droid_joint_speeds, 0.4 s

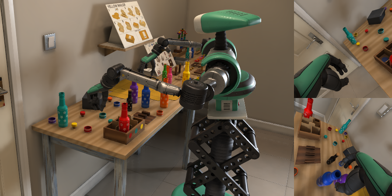R joints 64 81 -52 121 89 -59 -1, 463 -255 221, 1 0 -100, 79 62 1, 50, tips 15 14 124, 24 79 126, 6 80 126, -10 40 66, -21 39 60. L joints 94 77 -80 95 93 -59 -5, 552 379 242, 1 0 -100, -93 36 -1, 13, tips 15 -33 124, 24 -61 125, 6 -61 125, -10 -40 66, -21 -40 59. Torso joints 242. Base. Camera 98 1654 822, 17 -92 -36, -98 -20 5

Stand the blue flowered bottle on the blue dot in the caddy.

[-0.05, 0.00, -0.04, 0.00, -0.06, 0.06, 0.00, 0.57, 0.000, 0.014, 0.000, 0.000, -0.011, 0.001, 0.000, -0.012, 0.000, 0.000, 0.000, 0.000, 0.000, 0.000, 0.000, 0.00, 0.00, 0.00, 0.00, 0.00, 0.00, 0.00, 0.87, 0.000, 0.000, 0.000, 0.000, 0.000, 0.000, 0.000, 0.000, 0.000, 0.000, 0.000, 0.000, 0.000, 0.000, 0.000, 0.000, 0.000, 0.000, 0.000]
